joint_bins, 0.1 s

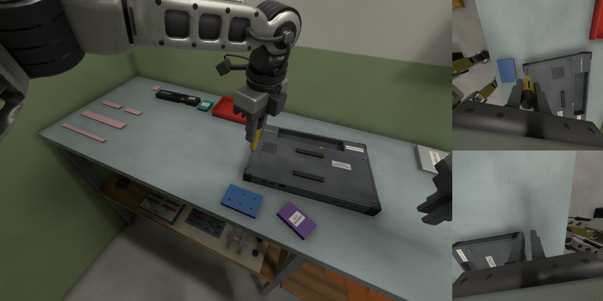R joints 78 102 -84 130 -92 84 -44, 270 -400 962, 0 0 -100, -95 31 0, 13. L joints 107 -3 -104 72 -70 82 117, 444 -77 1023, 1 2 -100, 71 -71 -1, 21. Torso joints 435. Base. Camera 120 -2 1308, 69 -2 -73, -3 -100 0

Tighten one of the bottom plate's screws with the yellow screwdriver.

128 128 128 128 128 128 128 31 126 129 128 128 128 127 127 0 128 128 128 128
